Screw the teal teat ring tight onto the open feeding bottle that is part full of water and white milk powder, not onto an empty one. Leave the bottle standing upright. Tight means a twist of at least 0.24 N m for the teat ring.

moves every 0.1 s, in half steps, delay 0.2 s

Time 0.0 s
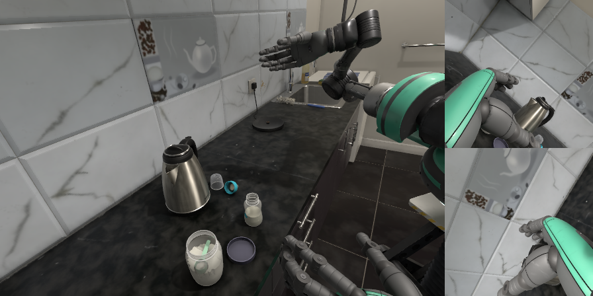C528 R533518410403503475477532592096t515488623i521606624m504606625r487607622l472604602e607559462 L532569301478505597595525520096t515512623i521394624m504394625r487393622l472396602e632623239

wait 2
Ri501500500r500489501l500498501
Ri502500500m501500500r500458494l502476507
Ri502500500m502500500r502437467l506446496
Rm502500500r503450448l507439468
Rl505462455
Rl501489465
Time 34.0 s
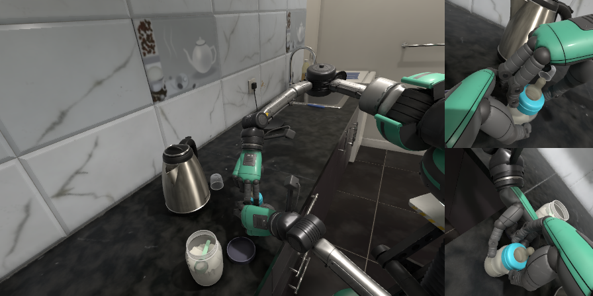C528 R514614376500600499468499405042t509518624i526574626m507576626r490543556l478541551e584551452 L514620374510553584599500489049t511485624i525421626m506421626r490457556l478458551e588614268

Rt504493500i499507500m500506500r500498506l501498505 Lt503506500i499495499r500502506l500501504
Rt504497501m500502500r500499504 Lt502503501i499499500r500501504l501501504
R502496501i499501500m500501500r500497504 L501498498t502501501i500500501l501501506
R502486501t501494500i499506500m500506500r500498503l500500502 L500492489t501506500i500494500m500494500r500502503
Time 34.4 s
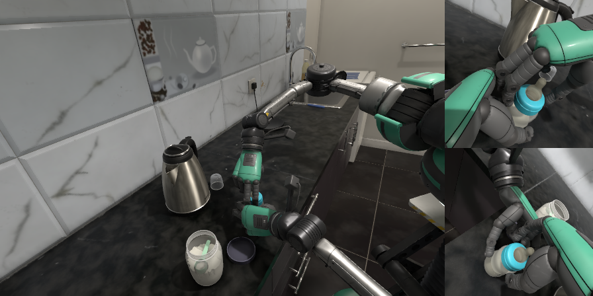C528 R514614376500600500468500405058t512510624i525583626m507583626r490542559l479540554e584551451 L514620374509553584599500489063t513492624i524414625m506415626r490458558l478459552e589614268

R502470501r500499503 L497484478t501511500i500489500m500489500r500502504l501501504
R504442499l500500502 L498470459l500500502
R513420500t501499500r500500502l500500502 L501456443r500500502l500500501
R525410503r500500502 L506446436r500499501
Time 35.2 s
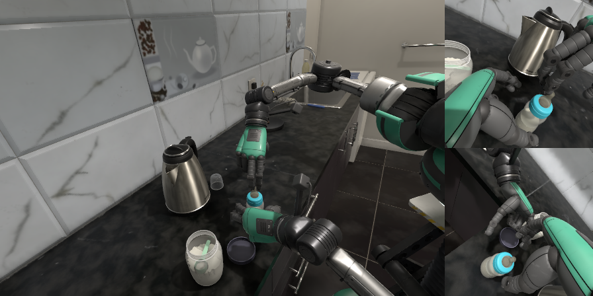C528 R520592377500600500468499405070t515505624i523589626m507589626r491540566l478539559e590548454 L515606358509553584599500490086t515504624i524403626m506403625r490460565l478461559e590609254

L509462465
L504482482
R500500500 L500492494
L500498500
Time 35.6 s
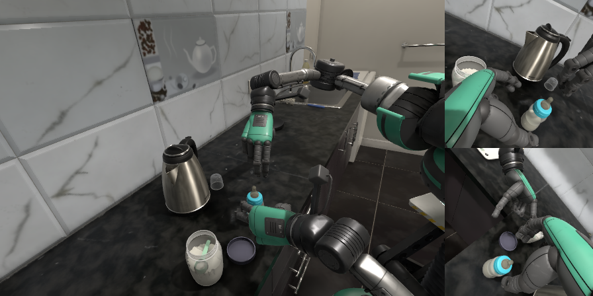C528 R522587377500600500468500405070t515505624i523589626m507589626r491540565l478539559e591548455 L517598349509553584599500490086t515504624i524403626m506403625r490460566l478461559e591607249

hold
hold
hold
hold
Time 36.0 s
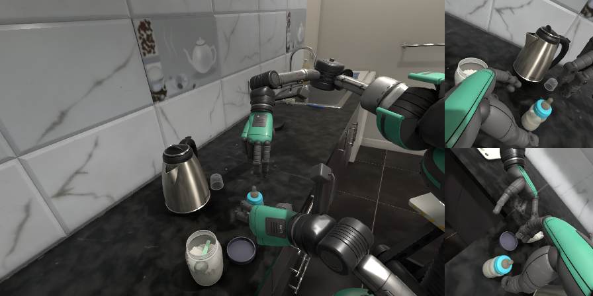C528 R522587377500600500468500405069t515505624i523589626m507589626r491540565l478539559e590548455 L517597349509553584599500489086t515504624i524403626m506403625r490460566l478461559e591606248

hold
hold
hold
hold
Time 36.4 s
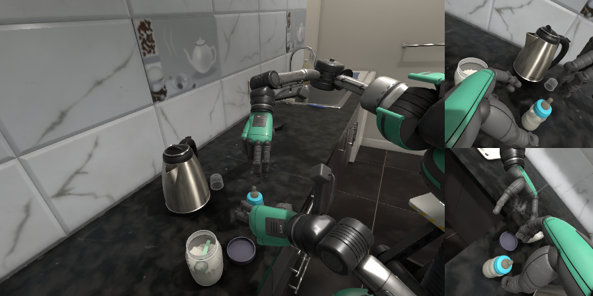C528 R522587377500600500468500405069t515505624i523589626m507589626r491540565l478539559e590548455 L517597349509553584599500489086t515504624i524403626m506403625r490460566l478461559e591606248

hold
hold
hold
hold
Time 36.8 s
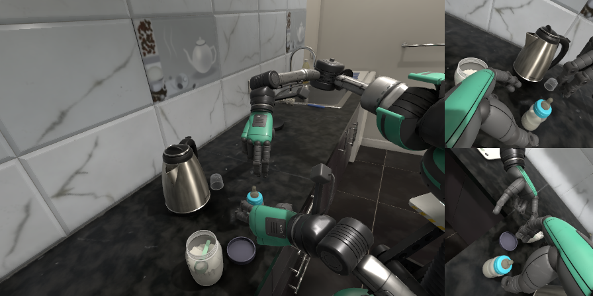C528 R522587377500600500468500405069t515505624i523589626m507589626r491540565l478539559e590548455 L517597349509553584599500489086t515504624i524403626m506403625r490460566l478461559e591606248

done
